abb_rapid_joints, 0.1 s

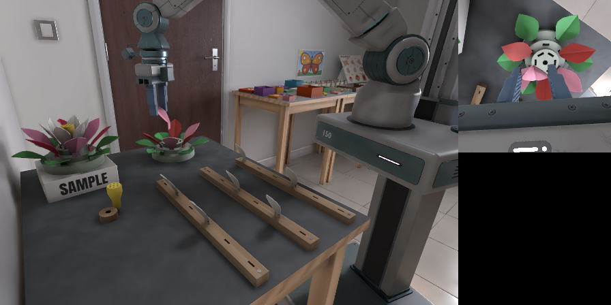R joints 18 46 -10 78 9 57 10, 616 -242 919, 0 1 -100, -64 -77 -1, 37. Torso joints 513. Base. Camera 700 497 1080, -35 -86 -37, -93 36 2
MoveAbsJ [17.6,45.5,-9.9,78.5,8.9,57.3,10.4], vmax, fine, tool0;
g_MoveTo 37.0;
Set_torso [513.5];
Set_base [0.0,0.0,0.0];

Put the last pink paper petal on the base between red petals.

MoveAbsJ [20.2,50.5,-10.8,72.5,10.1,57.7,12.0], vmax, fine, tool0;
g_MoveTo 36.6;
